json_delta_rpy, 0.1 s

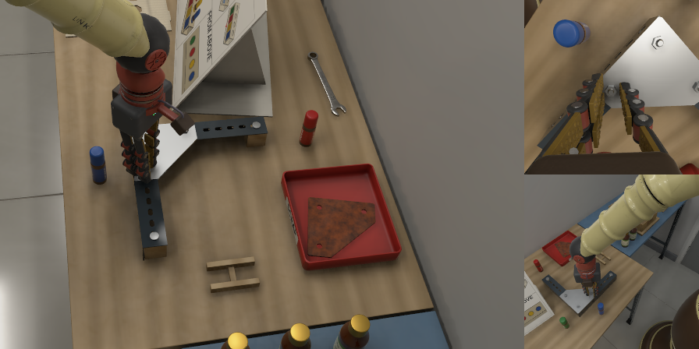R 390 444 65, 0 1 -100, 36 93 1, 20. Camera 634 -288 1079, -4 60 -80, 97 20 11

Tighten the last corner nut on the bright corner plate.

{"arm": {"position": {"x": 0.3, "y": -0.6, "z": -0.4}, "rotation": {"roll": 0.0, "pitch": 0.1, "yaw": 6.6}, "grip": 0.00}}
